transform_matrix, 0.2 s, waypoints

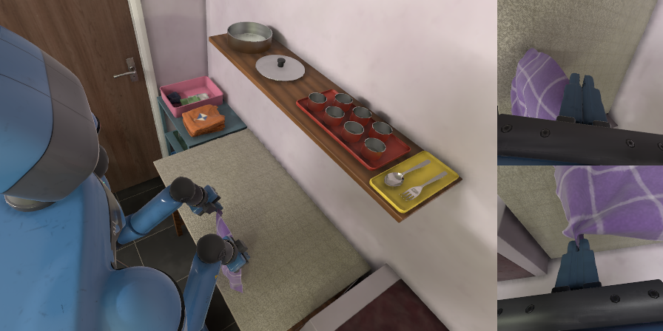R 384 -71 257, 52 0 -86, 0 100 0, 2. L 404 140 257, 53 1 -85, 85 0 53, 5. Base. Camera 127 -370 1147, 41 52 -75, 83 -55 7
right matrix: -0.857 0.001 0.516 0.384 0.003 1.000 0.001 -0.071 -0.516 0.002 -0.857 0.257; gripper: 0.002
left matrix: -0.006 0.849 0.528 0.404 1.000 0.004 0.005 0.140 0.002 0.528 -0.849 0.257; gripper: 0.005
base: 0.000 0.000 0.000

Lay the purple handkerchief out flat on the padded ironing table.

right matrix: -0.857 0.002 0.515 0.398 0.003 1.000 0.001 -0.071 -0.515 0.003 -0.857 0.247; gripper: 0.000
left matrix: -0.002 0.854 0.521 0.417 1.000 -0.002 0.007 0.140 0.007 0.521 -0.854 0.246; gripper: 0.002
